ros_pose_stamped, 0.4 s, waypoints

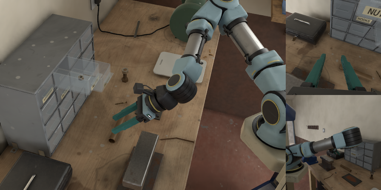R 574 -394 150, 67 -35 -65, -47 -88 0, 44. Camera 858 220 918, -38 -62 -69, -88 48 5
pose: {position: {x: 0.5739, y: -0.3941, z: 0.1500}, orientation: {x: 0.883, y: -0.218, z: 0.403, w: 0.100}}
gripper: {position: 0.0440}

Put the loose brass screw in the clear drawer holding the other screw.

pose: {position: {x: 0.4839, y: -0.5076, z: 0.1141}, orientation: {x: 0.907, y: -0.150, z: 0.388, w: 0.062}}
